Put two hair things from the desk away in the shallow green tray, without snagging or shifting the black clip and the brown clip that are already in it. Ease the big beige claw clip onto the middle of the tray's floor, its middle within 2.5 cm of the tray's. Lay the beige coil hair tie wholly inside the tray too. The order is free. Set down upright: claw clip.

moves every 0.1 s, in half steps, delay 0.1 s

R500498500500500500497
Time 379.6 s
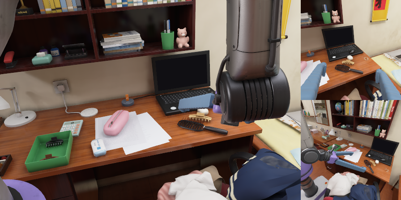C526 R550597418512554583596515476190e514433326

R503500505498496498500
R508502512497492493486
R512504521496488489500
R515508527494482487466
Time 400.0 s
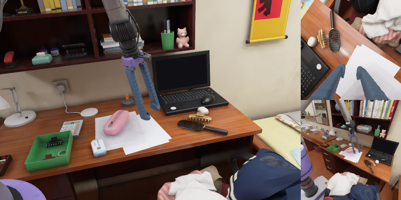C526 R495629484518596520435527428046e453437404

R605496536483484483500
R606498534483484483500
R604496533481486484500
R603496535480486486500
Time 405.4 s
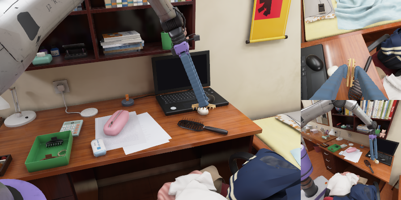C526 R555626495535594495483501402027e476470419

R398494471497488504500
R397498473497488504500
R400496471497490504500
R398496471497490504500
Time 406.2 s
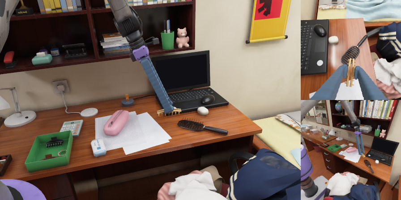C526 R511625484536593502502501400027e450446412

R398498471497488504500
R396496471497488504500
R396498471497488504500
R398498471499488504500
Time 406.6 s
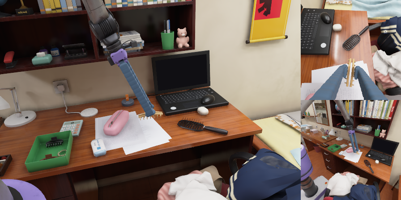C526 R488625478536593505511500401027e437439409

R400498471499488504500
R398496471498488502500
R398498471498488502500
R397498473497488504500
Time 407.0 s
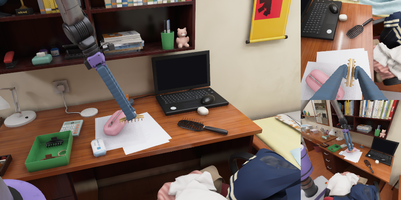C526 R466624472535593508521501402027e424433406

R398496471497488504500
R396498471497488504500
R396500471499488504500
R400498471499488504500
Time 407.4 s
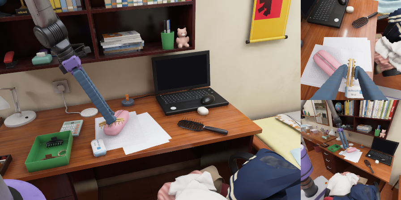C526 R443624466534593511530500405027e410430403

R398496471499488504500
R398498471497488504500
R398500471497488504500
R396498471497488504500
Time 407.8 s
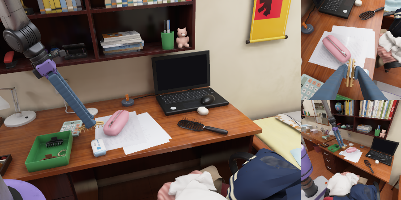C526 R421624461533593514539500408027e396428398

R396496471497488504500
R397498473500488502500
R399500473500486502500
R405502474497488504500
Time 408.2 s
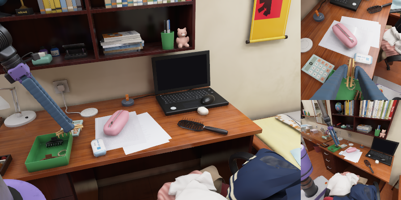C526 R398624455532593517547500412027e382428393

R415504476497490504500
R432512481497492504500
R448518484499492504500
R469522490499494504500
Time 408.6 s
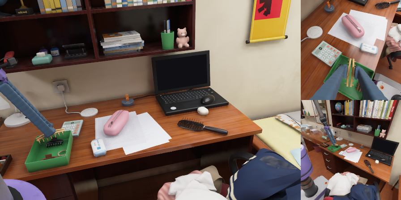C526 R379626450531593519554499416027e370429389

R483520495499496504500
hold
R500502498
hold
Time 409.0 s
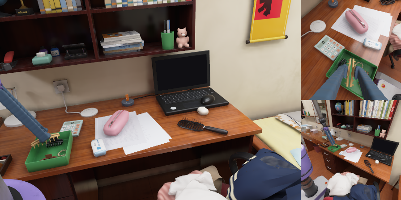C526 R375630449529594520557500418027e366431390

hold
R500510500
R500524498
R498536498
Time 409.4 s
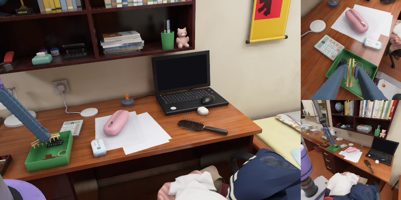C526 R375631449528594520557500418027e366432391

R498540500
R500538500
R500530500
R500524498
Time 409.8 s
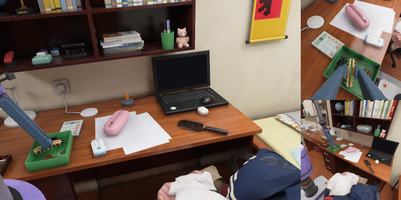C526 R375640449529594519557500418027e363439397

R500516498
R500510500
R500504500
hold
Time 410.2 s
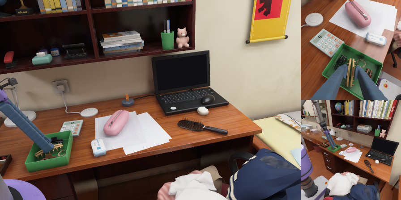C526 R375645449529594519557500418027e361442399

hold
R500496498
hold
R500496498500500500507
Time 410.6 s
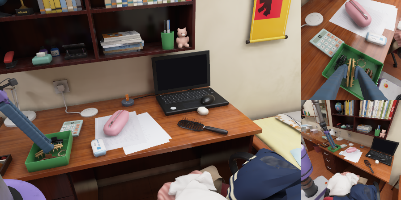C526 R374645449528594520557500418027e361442399

hold
hold
hold
hold
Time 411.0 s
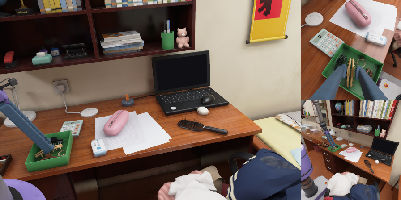C526 R374645449528594519557500418034e361442399

hold
hold
R500486498
R500472498
R500454498
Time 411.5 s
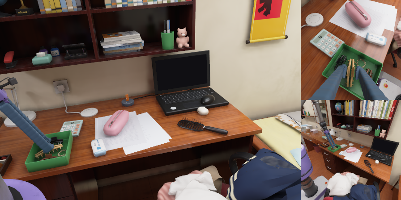C526 R374643449528594520557500418034e362442399

R502438498500500500513
R504416499
R506402499500500500540
R511404498498502498538
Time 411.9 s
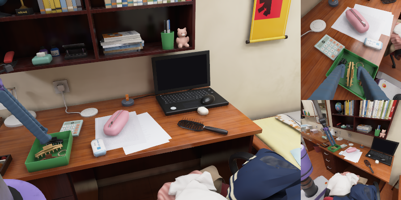C526 R375629449528594520557501418053e367432391

R512414500498502498527
R514432503
R514448503
R508470503
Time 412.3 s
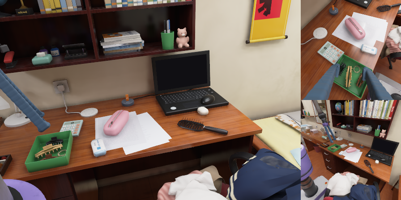C526 R378612449528594520557501418090e375421380

hold
R500498500
hold
hold
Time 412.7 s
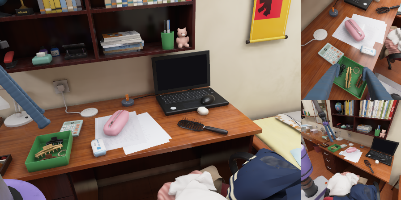C526 R378610450529594520556500417090e376419378

hold
hold
hold
hold
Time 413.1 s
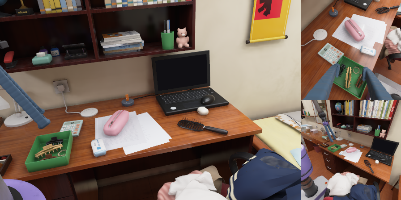C526 R378610450529594520556500417090e376419378

hold
hold
hold
hold
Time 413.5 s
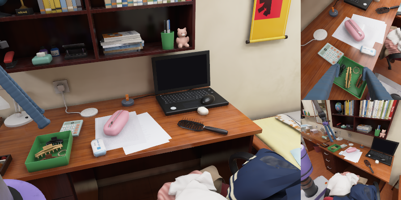C526 R378610450529594520556500417090e376419378

done
